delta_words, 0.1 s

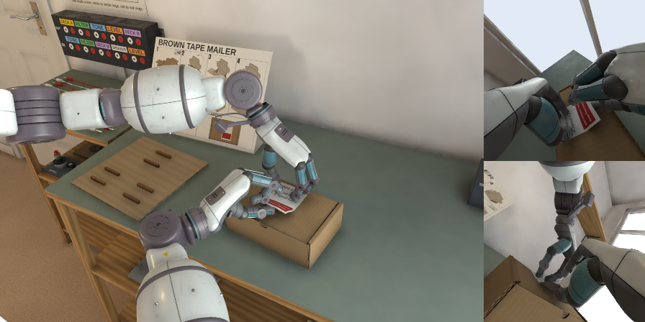R 29 593 663, 79 53 31, 43 -83 35, 15, tips 22 32 153, 23 80 155, 9 54 92. L 67 614 719, 0 100 2, -86 -1 51, 26, tips 22 -33 153, 30 -78 153, 6 -81 154. Base. Camera 710, -4 59 81, 100 6 0

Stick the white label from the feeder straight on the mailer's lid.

R left 2 near 4 tipaway 0 close 1t500500500i500500500m500500500 L right 1 down 14 near 1 tipnear 1 tipright 1 open 2t500498500i500497501m500498501
